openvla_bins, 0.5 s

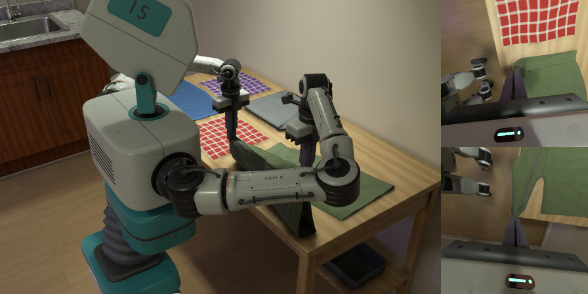R 237 69 1251, 2 85 52, 84 -30 46, 2. L 40 -41 1647, 2 85 53, 84 -30 45, 4. Base. Camera 1771, -2 -85 -53

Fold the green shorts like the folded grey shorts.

165 101 141 128 128 128 4 149 115 135 128 128 128 3 128 128 128
